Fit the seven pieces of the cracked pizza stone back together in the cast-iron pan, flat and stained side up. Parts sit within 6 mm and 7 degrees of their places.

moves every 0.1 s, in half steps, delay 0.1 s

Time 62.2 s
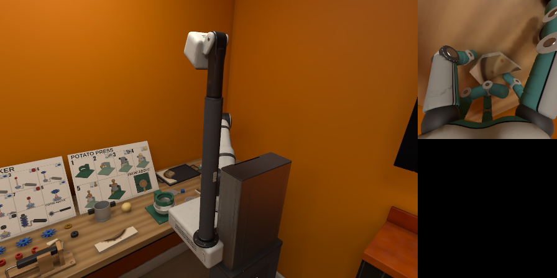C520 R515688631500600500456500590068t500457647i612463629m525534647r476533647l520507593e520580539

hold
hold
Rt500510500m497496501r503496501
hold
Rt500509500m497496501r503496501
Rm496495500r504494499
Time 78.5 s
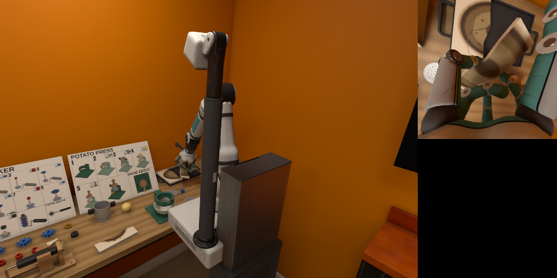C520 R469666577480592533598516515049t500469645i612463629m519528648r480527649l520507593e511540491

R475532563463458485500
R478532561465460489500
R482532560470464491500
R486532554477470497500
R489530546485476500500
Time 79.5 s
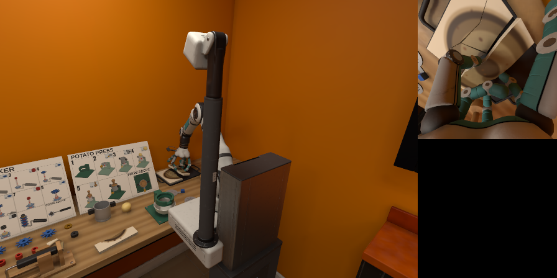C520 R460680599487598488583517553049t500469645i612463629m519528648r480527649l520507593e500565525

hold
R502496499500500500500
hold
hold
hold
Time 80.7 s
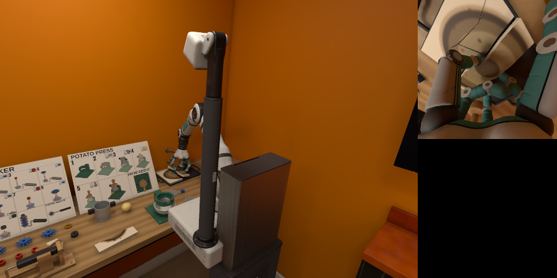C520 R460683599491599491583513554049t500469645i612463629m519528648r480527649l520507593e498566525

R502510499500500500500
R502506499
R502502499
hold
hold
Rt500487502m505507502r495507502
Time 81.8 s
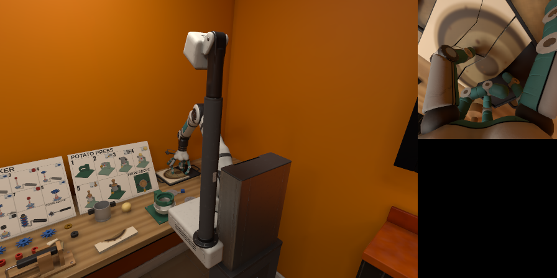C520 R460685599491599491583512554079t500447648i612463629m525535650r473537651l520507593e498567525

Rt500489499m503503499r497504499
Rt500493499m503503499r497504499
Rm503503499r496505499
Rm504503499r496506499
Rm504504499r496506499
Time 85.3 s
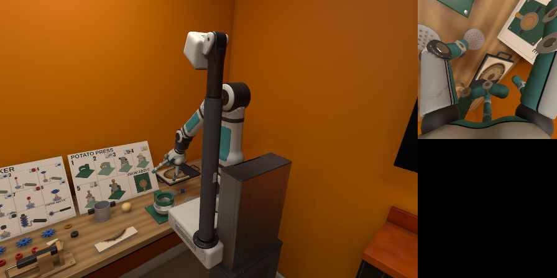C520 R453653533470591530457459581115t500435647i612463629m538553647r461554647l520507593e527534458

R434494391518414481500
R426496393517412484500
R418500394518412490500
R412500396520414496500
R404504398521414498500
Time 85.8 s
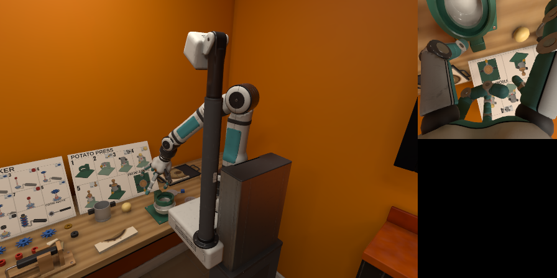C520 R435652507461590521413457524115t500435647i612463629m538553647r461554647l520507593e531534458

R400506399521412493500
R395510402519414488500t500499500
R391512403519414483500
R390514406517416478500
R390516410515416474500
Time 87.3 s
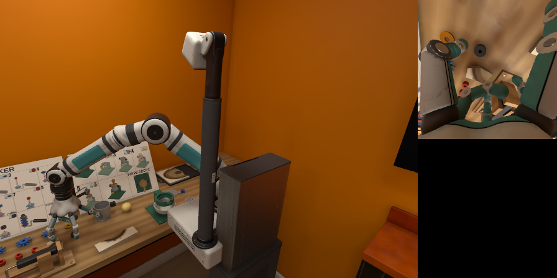C520 R364677443501600500524500403116t500435647i612463629m538553647r461554647l520507593e455567454

R498518496
R502506499499498503500
hold
hold
hold
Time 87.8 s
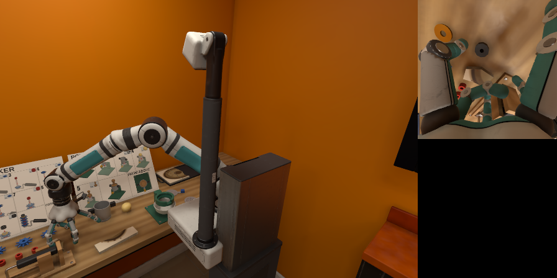C520 R364680443500600500526500404116t500435647i612463629m538553647r461554647l520507593e454569453

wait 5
R504498500
hold
hold
hold
Rt500517500m497495500r506492500
Rt500516500
Rt500515500r506492500
Rt500512500r505493500
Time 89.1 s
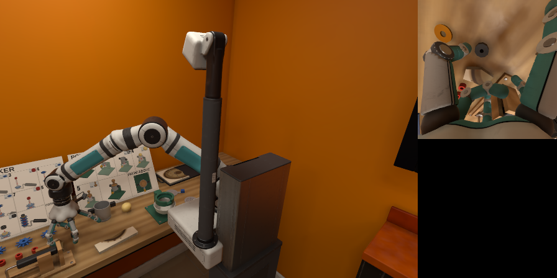C520 R364680443500600500526500404098t500449647i612463629m536549647r465548647l520507593e454569453

Rt500512500r505493500
Rt500512500r505494500
Rt500509499r504494500
Rr504494500
Rr504494500
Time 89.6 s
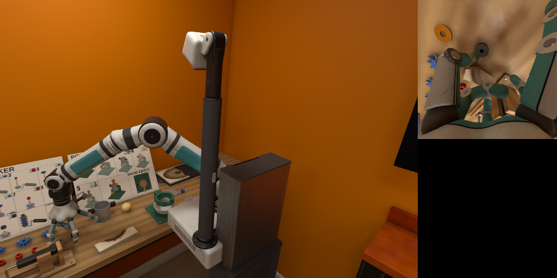C520 R364680443500600500526500404080t500464647i612463629m535548647r471540647l520507593e454569453

Rr504494500
Rr503496500
hold
R503494501
R502482499500502500500
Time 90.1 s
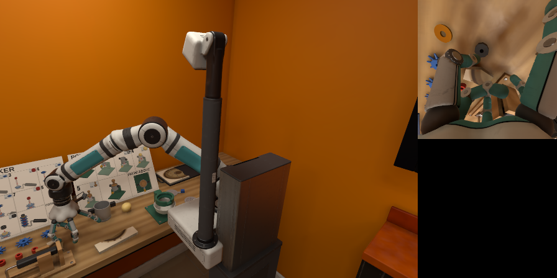C520 R364680443500600500526500404074t500466646i612463629m535548647r476533647l520507593e454569453

R500468496501504502500
R494446487499514509500
R488432477496528517500
R476444473496542515500
R463472475495552504500
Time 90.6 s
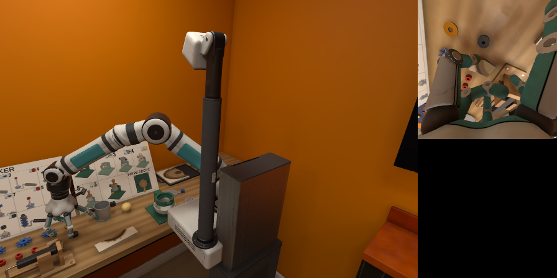C520 R360667439491600499507500400074t500466646i612463629m535548647r476533647l520507593e459563452

R459512485498548490500
R466542493499536483500
R480554498501520487500
R492548501500510496500
R501534502500504500500
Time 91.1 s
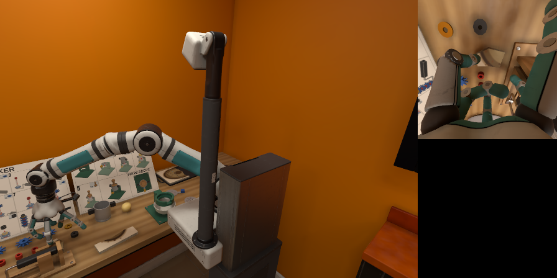C520 R353675436500600500479500402074t500466646i612463629m535548647r476533647l520507593e448578451

R503520501
hold
R502500499
hold
hold
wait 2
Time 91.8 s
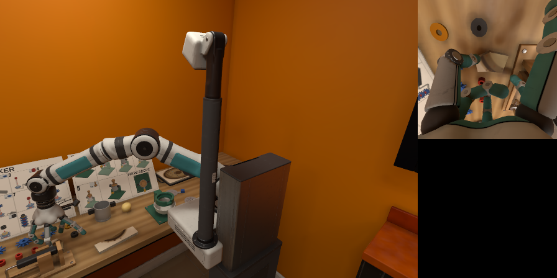C520 R352679436500600500478500402074t500466646i612463629m535548647r476533647l520507593e447579450

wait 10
R503506501
R503514501
R504522500
R504528500
R504528500
R503520501
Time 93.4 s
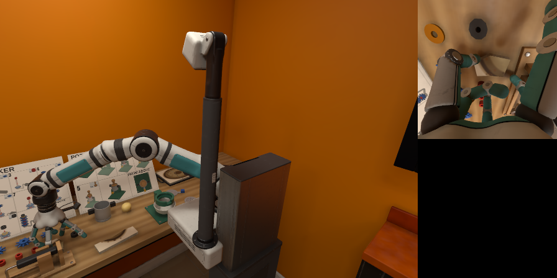C520 R353685437500600500478500402074t500466646i612463629m535548647r476533647l520507593e446582450

R503512501
R502508499
R504502498
hold
hold
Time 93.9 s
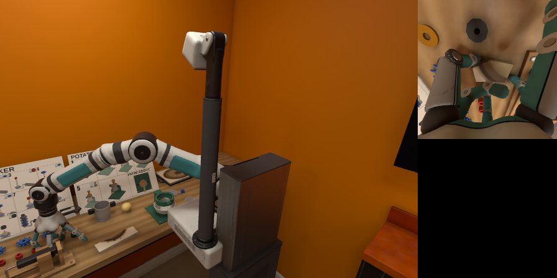C520 R353688437500600500478500402074t500466646i612463629m535548647r476533647l520507593e445583450

hold
Rt500508500m494492500r503496501
hold
hold
Rt500504500m495493500r503496500
Rt500504500m494493499r504495500
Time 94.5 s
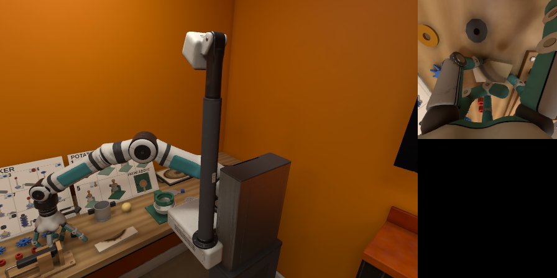C520 R353688437500600500478500402062t500472647i612463629m531542647r479529648l520507593e445583450

Rt500505500m494492499r504495500
Rt500506499m494492499r504495500
Rt500507497m494492498r504494499
Rt500508495r505494498
Rt500508494
hold
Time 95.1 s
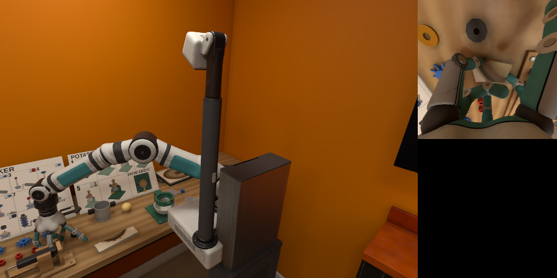C520 R353688437500600500478500402058t500473647i612463629m529540647r480527649l520507593e445583450

R503498501
hold
R503494501
R503490501
R502482499
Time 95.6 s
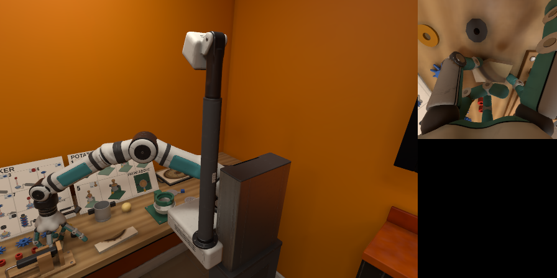C520 R353687437500600500478500402058t500473646i612463629m529540647r480527649l520507593e445582450

R504472498
R505464502500502500500
R511458511500506500500
R526446530500518504500
R544434551499530507500
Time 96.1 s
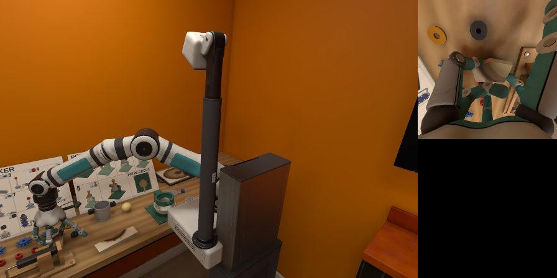C520 R354680438500600500474500403058t500473646i612463629m529540647r480527649l520507593e449575452

R560432568497540514500
R568444577497544519500
R572454582494548522500
R573460584493550525500
R574466586494550527500
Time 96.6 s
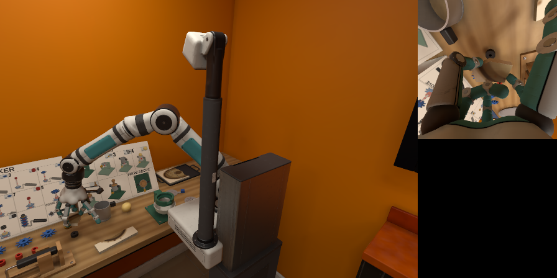C520 R369665458483599499440489421058t500473646i612463629m529540647r480527649l520507593e472551461

R575470588494550527500
R575474588494552527500
R575476588493552525500
R576478587492550523500
R575480588492548521500
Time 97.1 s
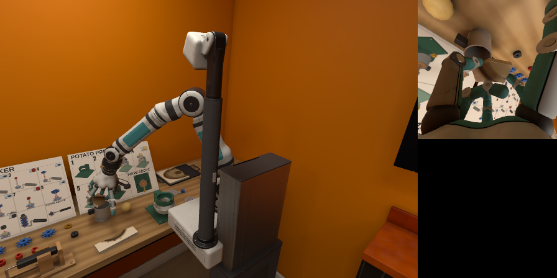C520 R387658482460592506416466457058t500473646i612463629m529540647r480527649l520507593e495539466

R575484588490550517500
R575486588489550511500
R573486589490550507500
R574488590489550505500
R574490590489550505500
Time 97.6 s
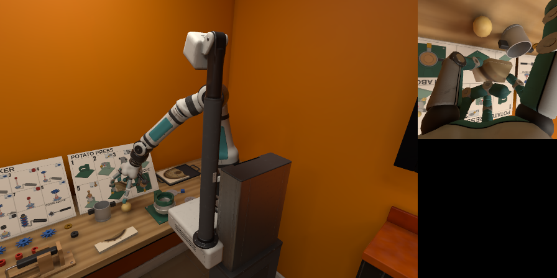C520 R406654506454587517412453502058t500473646i612463629m529540647r480527649l520507593e510535467

R574492590489550505500
R574494590489550505500
R574496592489550505500
R574498592488552503500
R572500593486552502500
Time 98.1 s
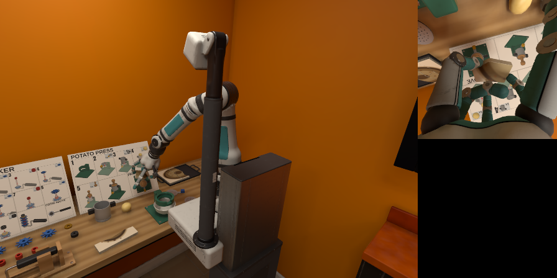C520 R427653533461588528428452550058t500473646i612463629m529540647r480527649l520507593e515535468

R572502593480550500500
R572504593477550497500
R572506593474552496500
R572508593473552492500
R571512594470550491500
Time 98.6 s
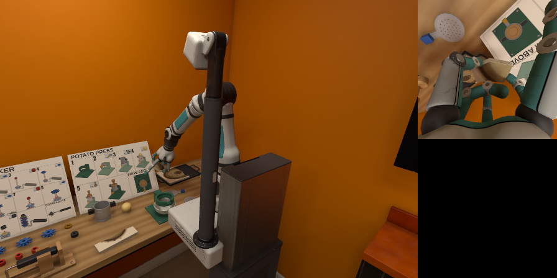C520 R444655555474593524456466583058t500473646i612463629m529540647r480527649l520507593e511536478

R571516594467550490500
R570520592466550491500
R571526589467550490500
R570534587470548491500
R567542585473546492500
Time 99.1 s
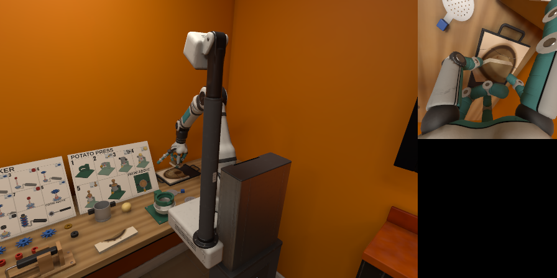C520 R463661579489599503498497600058t500473646i612463629m529540647r480527649l520507593e506546502

R558550573478540494500
R549556559483534496500
R534556540490524498500
R521550524497514499500
R508536509
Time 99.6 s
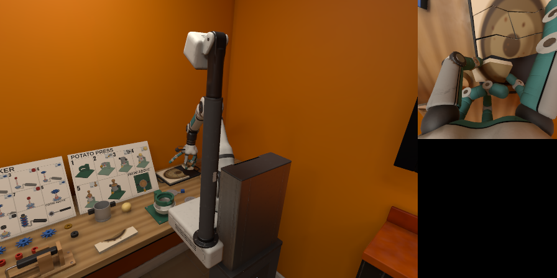C520 R475675595491599488529514595058t500473646i612463629m529540647r480527649l520507593e506559521

R504522500502502499500
hold
R501500497
R500498500
hold
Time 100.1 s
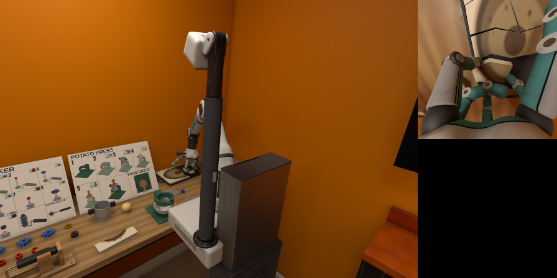C520 R476680596492599489531513594058t500473646i612463629m529540647r480527649l520507593e506560522

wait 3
R501496497
hold
R499498498
hold
hold
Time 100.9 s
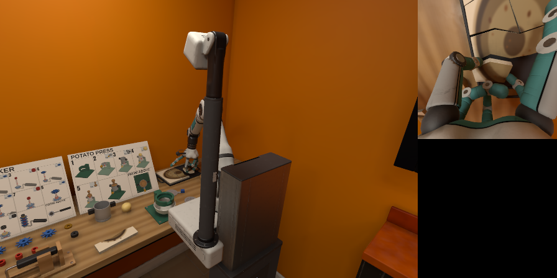C520 R475680596492599489531513594058t500473646i612463629m529540647r480527649l520507593e505560522

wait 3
R502502499502500499500
R502508499503500497500
R502514499
R502516499
R502514499
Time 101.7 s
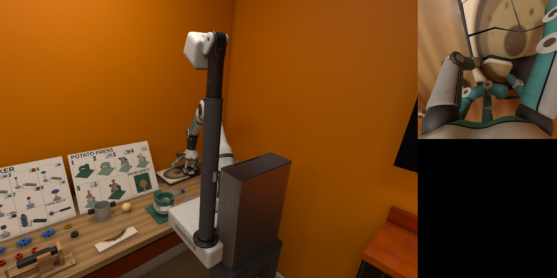C520 R476683596493599490531511594058t500473646i612463629m529540647r480527649l520507593e505561523

R501510497
R501506497
R499504498
hold
hold
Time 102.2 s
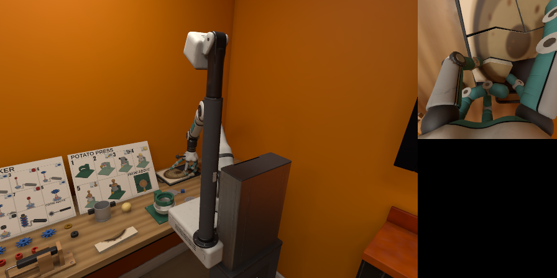C520 R475685596493599490531511594058t500473646i612463629m529540647r480527649l520507593e504562524

hold
Rt500492499m504506500r497504500
Rt500494498m505507500r497504499
Rm505508500
R502498499t500494500m503504500r497504499
Rt500496502m500499500
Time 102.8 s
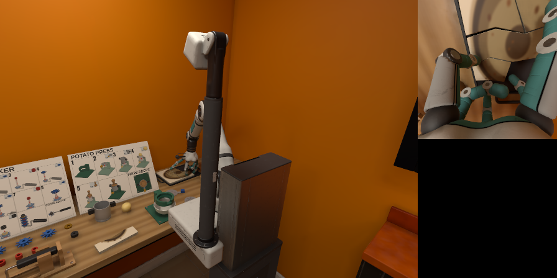C520 R475685596493599490531511595072t500465644i612463629m534547647r477531648l520507593e504562523

Rm498498500
Rt500499502
Rt500500501m499498500r500501499
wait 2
R498498494
R494498492
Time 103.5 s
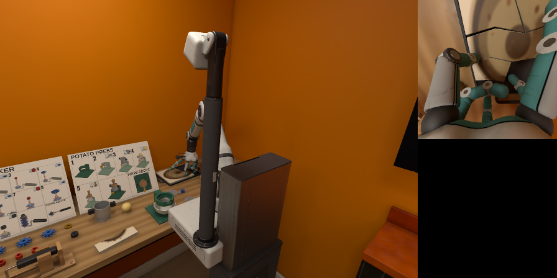C520 R475685596493599490531511594073t500463646i612463629m533545647r476533647l520507593e504562523

R492498492
R494498492
R494498492
R495498493
R496498495r500499500
